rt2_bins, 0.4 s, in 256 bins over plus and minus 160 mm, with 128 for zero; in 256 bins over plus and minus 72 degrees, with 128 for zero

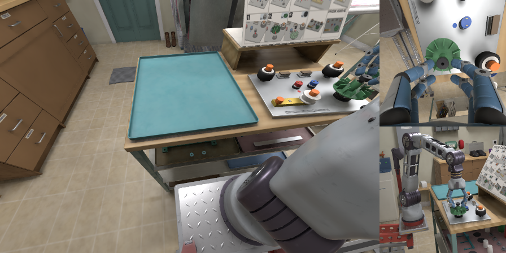R 571 -422 96, 0 0 -100, 98 -19 0, 32, tips 18 -24 146, 18 24 147, -18 24 146, -18 -23 147. Base. Camera 318 179 317, 57 -9 -81, -16 -99 0

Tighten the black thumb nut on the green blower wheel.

0 128 128 128 128 128 128 223 128 133 128 128 123 128 128 124 128 128 133 128 128 128 128
